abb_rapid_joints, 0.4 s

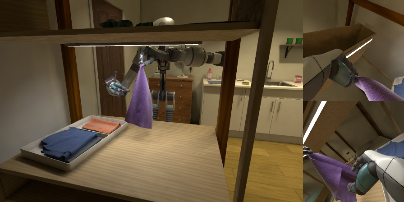R joints 25 27 -7 108 66 -45 51, 712 -137 1115, 20 95 -24, 98 -20 0, 44, tips 21 26 153, 30 90 154, 6 91 155. L joints 93 49 -82 106 13 -15 57, 799 24 1326, 70 -41 -58, -29 57 -77, 0, tips 21 -46 154, 31 -61 154, 6 -59 154. Torso joints 559. Base. Camera 1846 365 1383, -93 -25 -27, -26 97 0
T_ROB_R: MoveAbsJ [24.5,27.1,-7.3,108.5,66.1,-45.1,51.2], vmax, fine, tool0;
T_ROB_R: g_MoveTo 44.4;
T_ROB_R: Set_thumb [21.0,25.8,153.2];
T_ROB_R: Set_index [29.6,90.3,154.2];
T_ROB_R: Set_middle [5.9,90.8,154.6];
T_ROB_L: MoveAbsJ [92.9,48.6,-81.8,106.1,13.5,-15.5,56.5], vmax, fine, tool0;
T_ROB_L: g_MoveTo 0.0;
T_ROB_L: Set_thumb [20.9,-45.8,153.7];
T_ROB_L: Set_index [30.9,-61.1,154.5];
T_ROB_L: Set_middle [6.5,-59.4,153.5];
Set_torso [558.6];
Set_base [0.0,0.0,0.0];

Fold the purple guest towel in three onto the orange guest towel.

T_ROB_R: Set_thumb [21.2,25.9,153.1];
T_ROB_R: Set_middle [5.9,90.9,154.6];
T_ROB_L: MoveAbsJ [92.9,48.5,-81.8,105.9,13.5,-15.2,56.5], vmax, fine, tool0;
T_ROB_L: Set_thumb [25.5,-79.9,139.1];
T_ROB_L: Set_index [27.8,-38.6,144.2];
T_ROB_L: Set_middle [6.7,-51.6,149.5];
Set_base [0.1,-0.1,0.0];
